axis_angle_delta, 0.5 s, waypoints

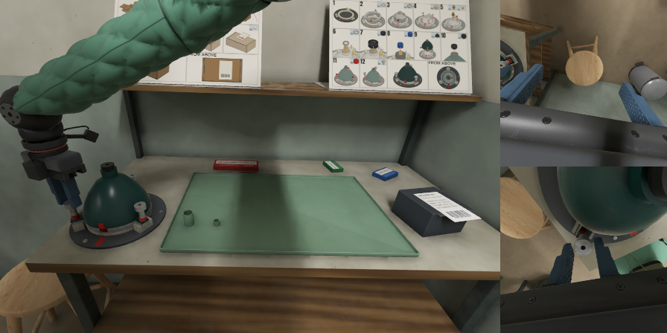R 691 186 84, 0 -1 -100, -30 -95 0, 30. L 571 438 296, 0 0 -100, 0 100 0, 110. Base. Camera 256 -224 401, 90 -1 -44, 1 -100 3

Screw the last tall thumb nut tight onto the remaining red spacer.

right position: 0.1 0.0 -0.4; rotation: 0.00 0.01 1.00 62.9; gripper: 0.0
left position: 0.0 0.0 0.0; rotation: 0.99 0.08 -0.11 0.1
